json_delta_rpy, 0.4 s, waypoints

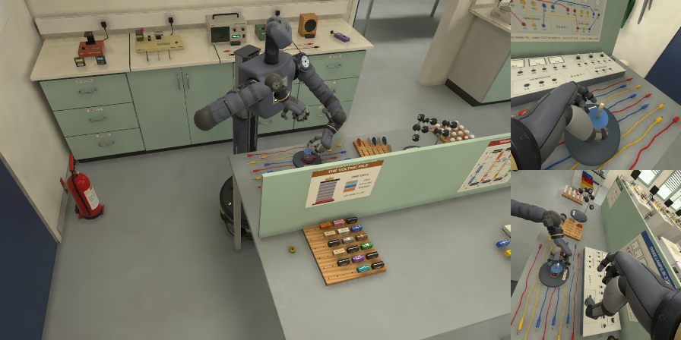R 358 -210 349, -6 9 -99, 84 54 0, 40, tips 15 9 116, 15 85 117, 7 43 74, -10 40 66, -22 39 60. L 384 -56 93, -53 -49 -70, -68 74 0, 39, tips 15 -10 124, 15 -83 125, 6 -44 73, -10 -40 64, -21 -38 57. Base. Camera 1008 -1283 1238, -45 56 -70, 76 65 3

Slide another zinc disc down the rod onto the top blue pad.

{"right": {"position": {"x": 0.1, "y": -0.2, "z": 0.0}, "thumb": {"thumb_x": 0.1, "thumb_y": 0.0, "thumb_z": 0.0}, "index": {"index_x": -0.1, "index_y": 0.8, "index_z": 0.5}, "middle": {"middle_x": 0.0, "middle_y": 0.0, "middle_z": 0.1}, "ring": {"ring_x": 0.0, "ring_y": 0.0, "ring_z": -0.1}, "little": {"little_x": 0.4, "little_y": 0.5, "little_z": -0.3}}, "left": {"position": {"x": 11.1, "y": 13.3, "z": 72.6}, "rotation": {"roll": 4.7, "pitch": -3.7, "yaw": -2.6}, "grip": 0.40, "index": {"index_x": 0.0, "index_y": -0.2, "index_z": 0.0}, "middle": {"middle_x": 0.0, "middle_y": -0.1, "middle_z": 0.7}, "ring": {"ring_x": 0.0, "ring_y": 0.0, "ring_z": 2.0}, "little": {"little_x": 0.2, "little_y": -0.1, "little_z": 2.1}}, "base": {"forward": -0.1, "left": 0.0, "turn_left": 0.0}}
